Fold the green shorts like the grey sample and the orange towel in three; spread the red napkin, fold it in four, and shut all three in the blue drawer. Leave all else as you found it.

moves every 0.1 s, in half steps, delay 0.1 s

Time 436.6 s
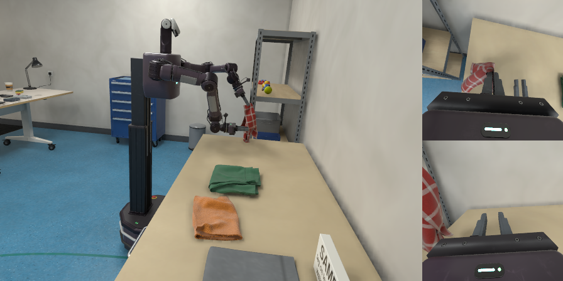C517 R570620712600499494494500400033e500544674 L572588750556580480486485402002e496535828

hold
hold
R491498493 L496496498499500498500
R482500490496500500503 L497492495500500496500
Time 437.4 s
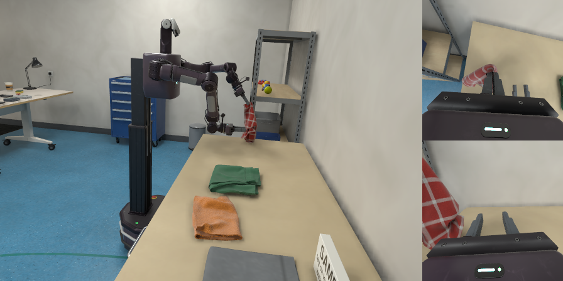C517 R564621710600499494494495400044e500543670 L571585749559578480486485402002e496535828

R455502482488498503500 L491478489501500495500
R459500485481494504500 L493480488499498494500
R461498486478492506500 L492480486498498492500
R461498486479492508500 L490478483499500491500
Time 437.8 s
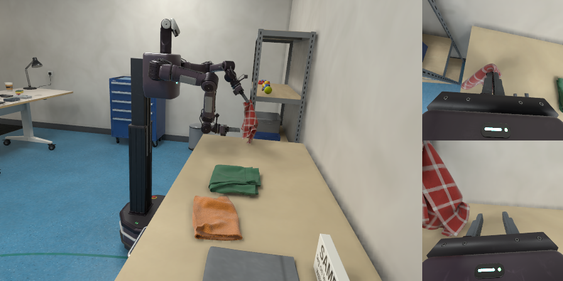C517 R554621706600501497497485401044e500543666 L570581747562576480486486402002e497534828

R463498485479492508500 L489478481500500493500
R463496485478492506500 L487478482499498494500
R463496485478492506500e499496487 L486478480498498492500
R463496485478492506500e498498485 L487478478499500491500
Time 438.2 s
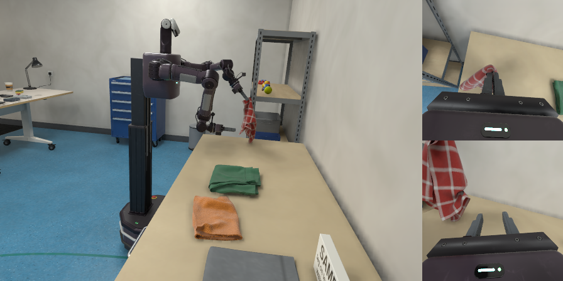C517 R546621703600506503505468405044e501539664 L568577743567572480486486402002e498533827

R463496485481492507500e499494487 L486478476500500493500
R463494485481490507500e500490488 L485478474499498494500
R462494483478490506500e499490487 L484476472499498494500
R462494483478492506500e501486486 L484476472500500493500
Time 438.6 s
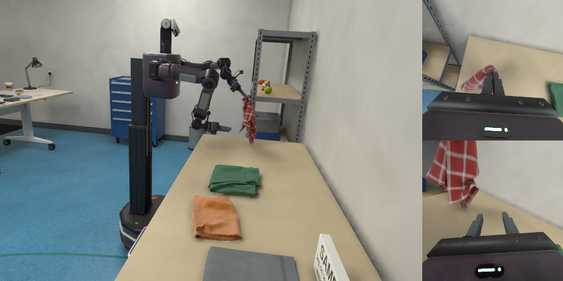C517 R538620700599513508513454412044e500538660 L566572738571568480486485402002e500532824

R475494489486496504500e499488491 L488482479
R490496494494498501500e502496499 L493492492501500497500
Re500498504
hold
